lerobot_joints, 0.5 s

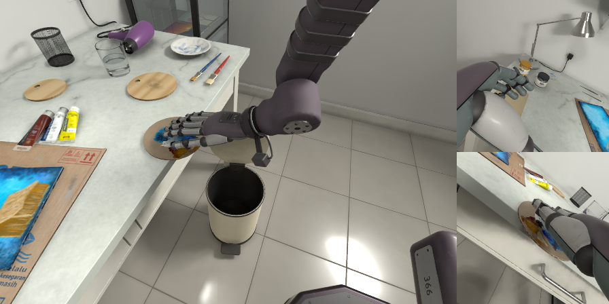R joints -7 44 -44 118 138 43 -154, 578 -309 720, 26 0 -96, 96 3 26, 30, tips 61 118 83, 27 159 110, 4 167 120, -18 161 111, -42 136 96. L joints 19 0 -21 111 73 39 -44, 529 408 1027, 52 -67 -53, -80 -60 -2, 114, tips 15 24 137, 21 -109 141, 4 -109 141, -13 -110 136, -28 -111 118. Torso joints 451. Camera 417 0 1148, 22 -61 -76, -93 -36 2
{"right_j1.pos": -7.2, "right_j2.pos": 43.9, "right_j3.pos": -44.3, "right_j4.pos": 117.8, "right_j5.pos": 137.7, "right_j6.pos": 43.3, "right_j7.pos": -154.4, "right_grip.pos": 26, "right_thumb_x.pos": 61.1, "right_thumb_y.pos": 118.3, "right_thumb_z.pos": 83.0, "right_index_x.pos": 26.9, "right_index_y.pos": 159.5, "right_index_z.pos": 109.7, "right_middle_x.pos": 4.2, "right_middle_y.pos": 167.3, "right_middle_z.pos": 119.9, "right_ring_x.pos": -18.4, "right_ring_y.pos": 160.7, "right_ring_z.pos": 111.2, "right_little_x.pos": -41.6, "right_little_y.pos": 136.3, "right_little_z.pos": 95.9, "left_j1.pos": 18.9, "left_j2.pos": -0.2, "left_j3.pos": -21.4, "left_j4.pos": 110.7, "left_j5.pos": 72.6, "left_j6.pos": 38.5, "left_j7.pos": -43.7, "left_grip.pos": 100, "left_thumb_x.pos": 15.0, "left_thumb_y.pos": 24.4, "left_thumb_z.pos": 137.4, "left_index_x.pos": 21.1, "left_index_y.pos": -109.3, "left_index_z.pos": 140.6, "left_middle_x.pos": 4.0, "left_middle_y.pos": -109.3, "left_middle_z.pos": 140.5, "left_ring_x.pos": -12.6, "left_ring_y.pos": -110.0, "left_ring_z.pos": 135.9, "left_little_x.pos": -28.0, "left_little_y.pos": -111.1, "left_little_z.pos": 118.1, "t1.pos": 450.8}

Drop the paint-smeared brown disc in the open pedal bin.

{"right_j1.pos": -10.1, "right_j2.pos": 37.2, "right_j3.pos": -45.1, "right_j4.pos": 118.8, "right_j5.pos": 133.3, "right_j6.pos": 37.3, "right_j7.pos": -151.8, "right_grip.pos": 28, "right_thumb_x.pos": 60.8, "right_thumb_y.pos": 118.7, "right_thumb_z.pos": 83.6, "right_index_x.pos": 26.9, "right_index_y.pos": 159.2, "right_index_z.pos": 109.3, "right_middle_x.pos": 4.2, "right_middle_y.pos": 170.7, "right_middle_z.pos": 116.7, "right_ring_x.pos": -18.5, "right_ring_y.pos": 160.8, "right_ring_z.pos": 110.6, "right_little_x.pos": -41.6, "right_little_y.pos": 136.3, "right_little_z.pos": 95.9, "left_j1.pos": 18.9, "left_j2.pos": -0.2, "left_j3.pos": -21.4, "left_j4.pos": 110.7, "left_j5.pos": 72.6, "left_j6.pos": 38.5, "left_j7.pos": -43.7, "left_grip.pos": 100, "left_thumb_x.pos": 15.0, "left_thumb_y.pos": 24.4, "left_thumb_z.pos": 137.4, "left_index_x.pos": 21.1, "left_index_y.pos": -109.3, "left_index_z.pos": 140.6, "left_middle_x.pos": 4.0, "left_middle_y.pos": -109.3, "left_middle_z.pos": 140.5, "left_ring_x.pos": -12.6, "left_ring_y.pos": -110.0, "left_ring_z.pos": 135.9, "left_little_x.pos": -28.0, "left_little_y.pos": -111.1, "left_little_z.pos": 118.1, "t1.pos": 450.8}
